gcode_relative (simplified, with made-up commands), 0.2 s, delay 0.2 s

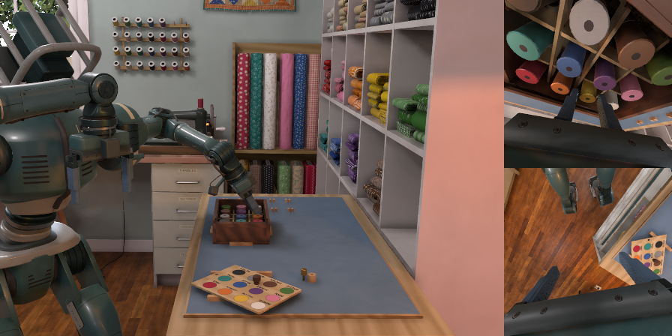R 350 -39 267, 0 0 -100, 0 100 0, 110. L 243 572 70, 27 42 -86, -84 54 0, 36. Base. Camera 1271 -649 560, -63 74 -22, 76 65 1

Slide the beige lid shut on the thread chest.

T2 G91 G1 X11.7 Y-13.3 Z16.6 A-1.5 B0.1 C1.0 S35.8
